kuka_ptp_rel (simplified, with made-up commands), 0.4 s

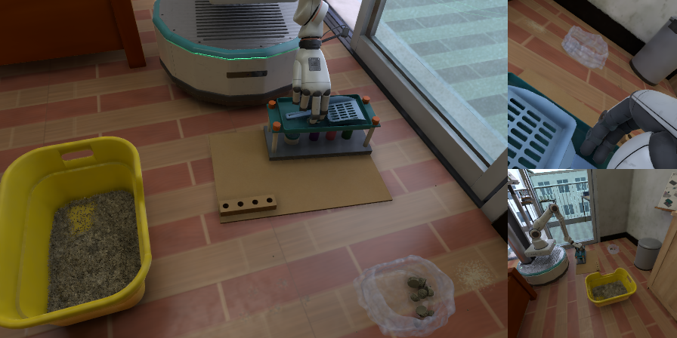R joints -30 48 130 45 -43 9, 495 187 157, 2 0 -100, 100 -4 2, 45, tips 21 31 176, 34 97 178, 9 98 178, -14 57 91, -31 57 80. Torso joints 24. Base. Camera 1289 -137 895, -61 11 -78, 14 99 4

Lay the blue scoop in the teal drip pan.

PTP_REL {A1 -0.01, A2 -1.88, A3 0.81, A4 0.53, A5 1.03, A6 -1.30}
GRIP(46.9)
SET_thumb({thumb_x 0.4, thumb_y 1.8, thumb_z 0.6})
SET_little({little_x -0.2, little_y 0.0, little_z 1.5})
